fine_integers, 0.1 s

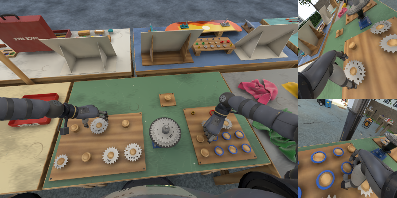R 337 -370 10, -22 -14 -97, -66 75 3, 30, tips 15 16 107, 16 79 107, 6 44 74, -10 40 66, -22 39 60. L 449 245 67, 0 -2 -100, -36 93 -2, 87, tips 15 5 124, 24 -98 125, 7 -98 126, -10 -40 66, -22 -39 59. Base. Head -5 55. Camera 122 -6 720, 57 -5 -82, -8 -100 0
33688,-37045,978,10155,-27005,851,3022,1534,1581,10724,1586,7854,10725,638,4352,7428,-992,4024,6609,-2162,3909,5969,44901,24529,6667,5773,-30862,381,8739,1481,468,12445,2410,-9782,12507,651,-9760,12569,-986,-3996,6600,-2160,-3882,5943,0,0,0,-791,9602

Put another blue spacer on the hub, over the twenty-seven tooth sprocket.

33669,-37061,1023,10152,-27011,856,2400,1628,1975,10627,1684,7417,10725,637,4344,7428,-1071,4027,6626,-2142,3842,5978,44909,24518,6686,5772,-30865,382,8734,1488,459,12448,2401,-9765,12590,647,-9778,12569,-990,-4037,6597,-2139,-3879,5940,-1,-1,-4,-784,9599
